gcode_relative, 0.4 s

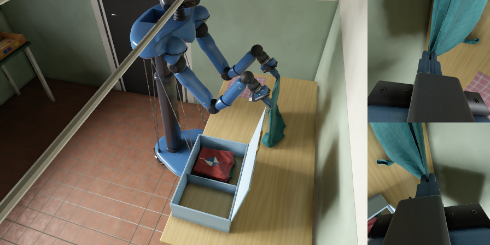R 648 -204 347, 68 0 -73, 73 0 68, 3. L 648 88 347, 68 0 -74, -74 0 -68, 3. Base. Camera 683 -1527 1469, -29 65 -70, 93 35 -7

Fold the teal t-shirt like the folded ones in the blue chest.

T1 G91 G1 X-55.1 Y0.8 Z-46.9 A-0.2 B2.4 C0.0 S1.1
T2 G91 G1 X-54.5 Y-0.7 Z-47.2 A0.1 B2.4 C-0.1 S1.2
